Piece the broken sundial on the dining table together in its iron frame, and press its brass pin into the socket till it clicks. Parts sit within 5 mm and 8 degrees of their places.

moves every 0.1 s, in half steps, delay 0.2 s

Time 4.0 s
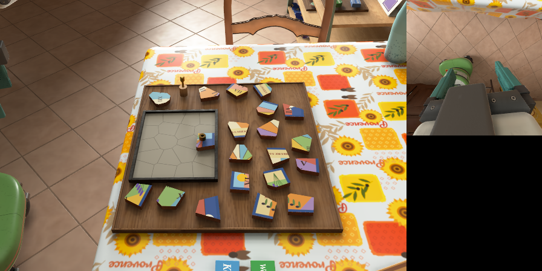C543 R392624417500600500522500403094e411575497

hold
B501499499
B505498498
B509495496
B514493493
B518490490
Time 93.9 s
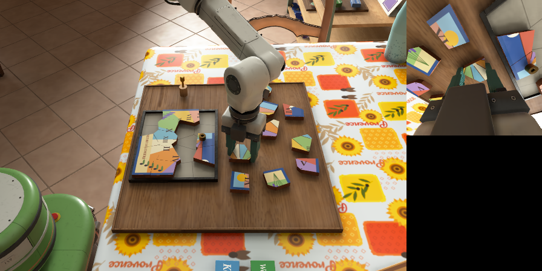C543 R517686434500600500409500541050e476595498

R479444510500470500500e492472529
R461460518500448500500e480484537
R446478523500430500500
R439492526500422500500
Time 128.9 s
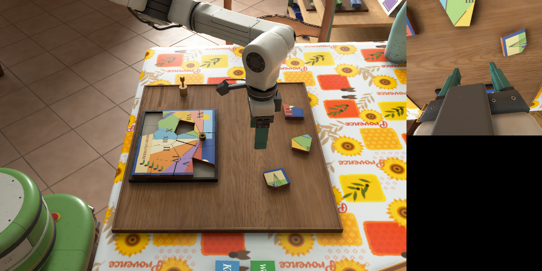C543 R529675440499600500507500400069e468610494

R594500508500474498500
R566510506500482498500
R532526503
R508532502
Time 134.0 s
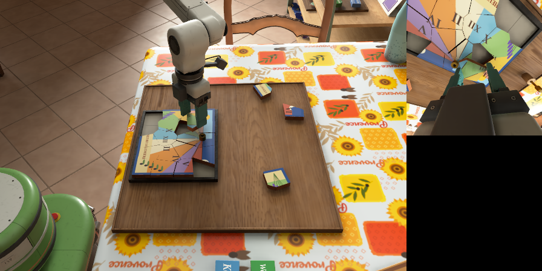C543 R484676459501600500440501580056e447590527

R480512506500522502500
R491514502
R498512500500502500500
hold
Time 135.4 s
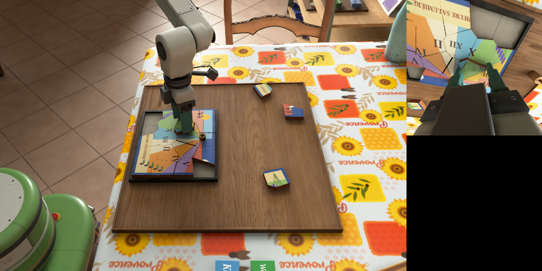C543 R478681460501600499461501592056e444588529

hold
R500506500
R498500502
R498494502
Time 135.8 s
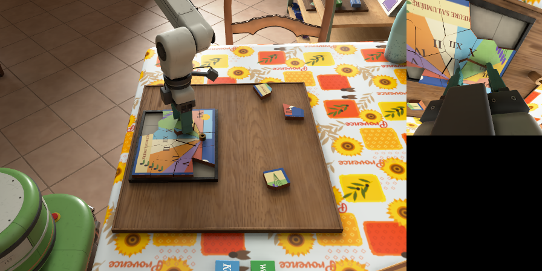C543 R478681461501600498461502592056e444588529

R500488500
hold
R500496500
hold
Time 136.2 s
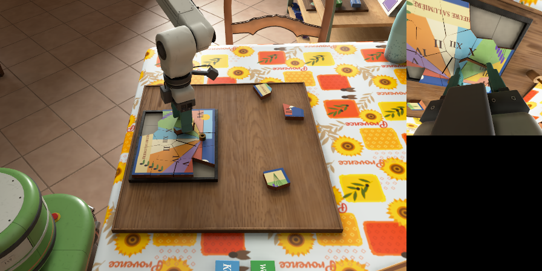C543 R478680461500600500461500592056e445587529

hold
R500502500
R502504500
R502508500
R500512498
R498512498
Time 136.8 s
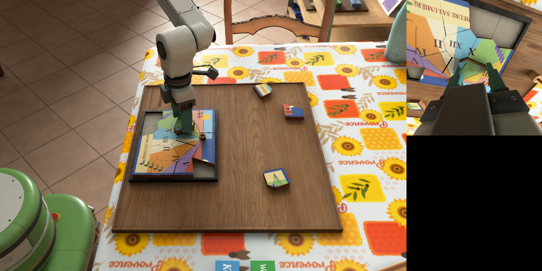C543 R478680461500600500461500592056e445587529

R500512498
hold
hold
hold
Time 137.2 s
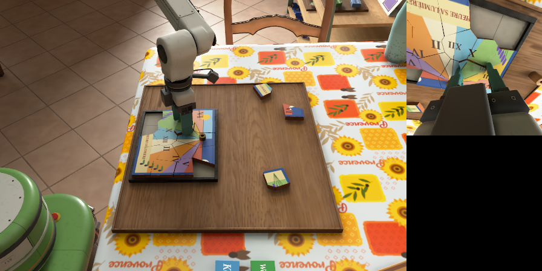C543 R478683461500600500461500592056e445589528

hold
hold
hold
R500500500500500500510
R500500500500500500508
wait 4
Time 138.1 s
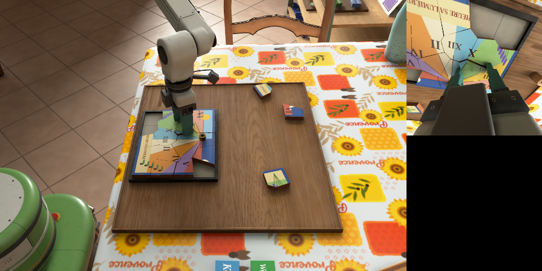C543 R479683461500600500461500592057e445589528

R506494501500498500500
R516482503500492500500
R535476508500484500500
R557480510500476500500
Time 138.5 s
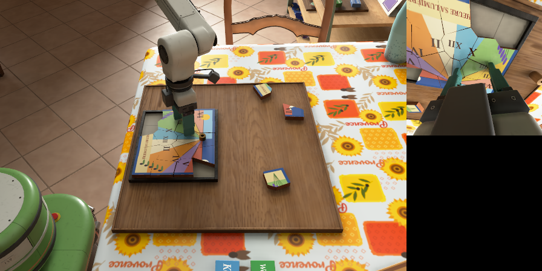C543 R479682461500600500459500591064e445589528

R577486514500468500500
R590492517500460500500
R600496519500456500500
R602498520500456500500
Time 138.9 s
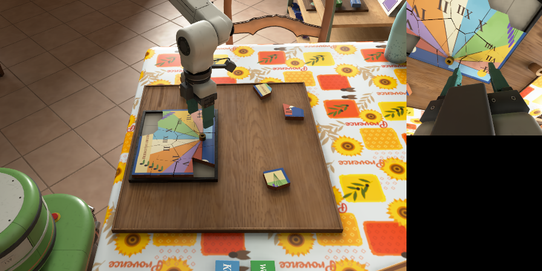C543 R490679463500600500445500584064e448588527

R602500520500456498500
R602500520500456498500
R602500520500456498500e550504459
R602500520500456498500
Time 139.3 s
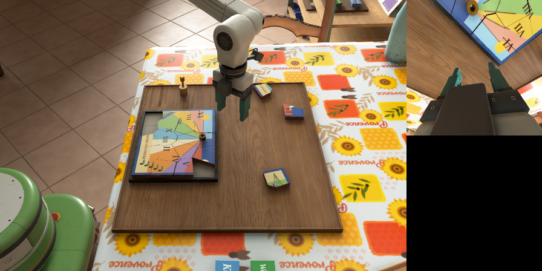C543 R515678467500600500419500558064e456591520

R602498520500458498500
R602500522500458500500
R594500520502460500500
R583504516502464498500
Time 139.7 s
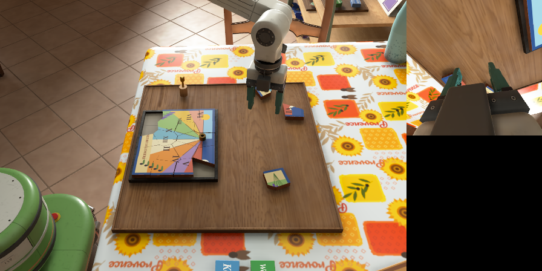C543 R537678471500600499404500529064e466593511

R565506512500472498500
R547510510500480498500
R529512506502488498500
R514512503
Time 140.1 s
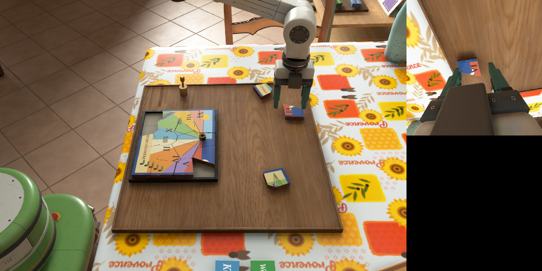C543 R553679474499600499400499505064e477593497

R504510501500498498500
hold
R500502500
R500500500
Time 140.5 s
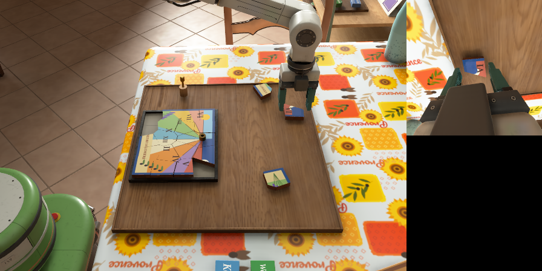C543 R555682475500600500400500501064e480594492

hold
R500504500
R500512500
R500516500
R500514500
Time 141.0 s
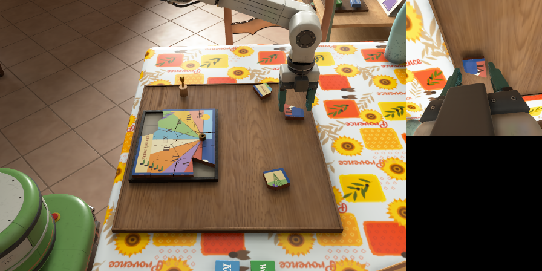C543 R555683475500600500400500501064e480595492

R500508500
hold
R500500500
hold
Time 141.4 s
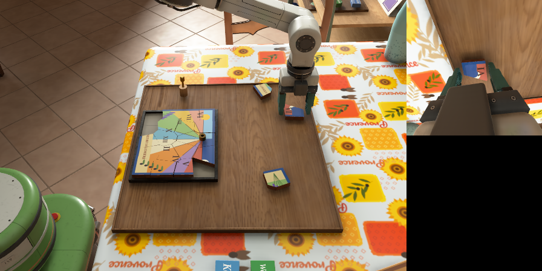C543 R555685475500600500400500501064e480596490

hold
R500498500500498500460
R500498500500498500460
R500500500500500500460
R500500500
R500500500500500500460
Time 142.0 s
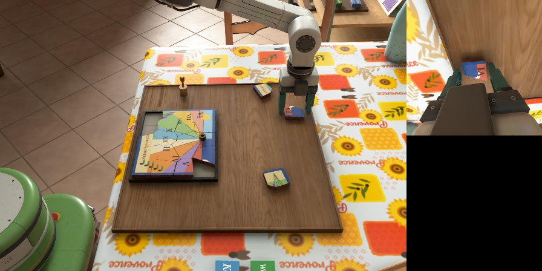C543 R556685475500600500400500500060e480596490

R500498500500500500490
R500488500500500500490
R500470500500500500490e500480518
R488458491
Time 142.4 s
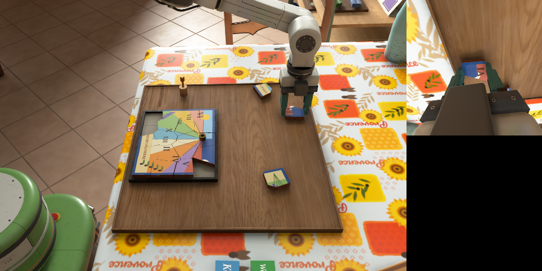C543 R556685475500600500400500501052e480596490

R467456473
R443466453500498500500
R424480435
R413490426500496502500e470502536
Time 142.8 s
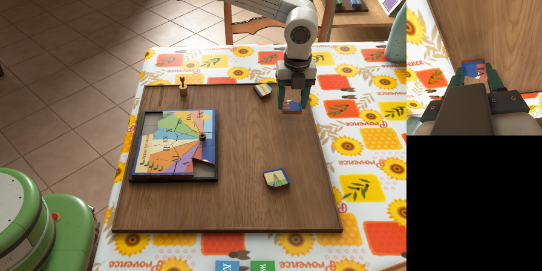C543 R551677471501600500400501500052e478592497

R410496424e476502528
R410500424500498502500e480506518
R410500425500498502500e483512511
R410500424500496502500e489514504
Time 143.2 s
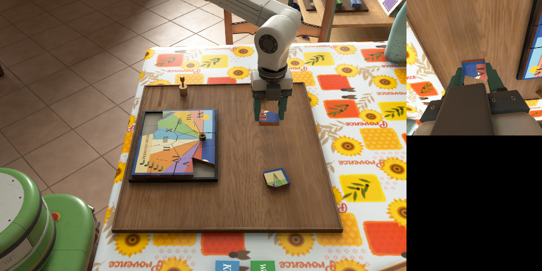C543 R533675456501600500400501498052e472592505

R410500424e495516497
R410500424500498500500e498518491
R412500424500496500500e501520486
R417502429e504522480
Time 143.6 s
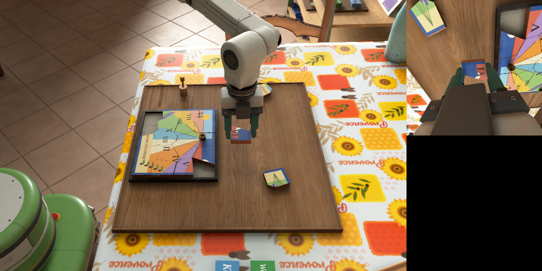C543 R516675442500600500400500496052e469595507

R427504437500498502500e505522477
R443506453
R458510465500498500500
R476514479
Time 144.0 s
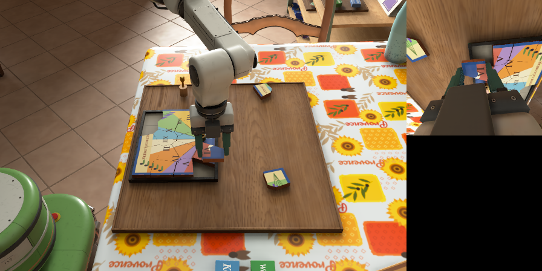C543 R497676426500600500400500494052e469600503

R490514492
R498512500
R500506500
hold
